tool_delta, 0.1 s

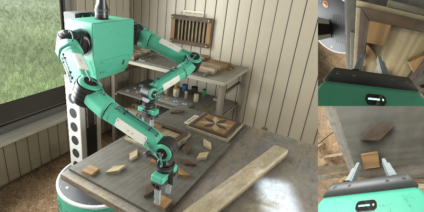R 52 739 875, 0 100 0, 54 0 84, 66. L -25 737 1427, 0 100 0, 83 0 -56, 37. Base. Camera 1511, 2 39 92, 100 -5 0

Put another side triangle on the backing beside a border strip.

R500500512500500500500 L500498503500500500495 B500500500
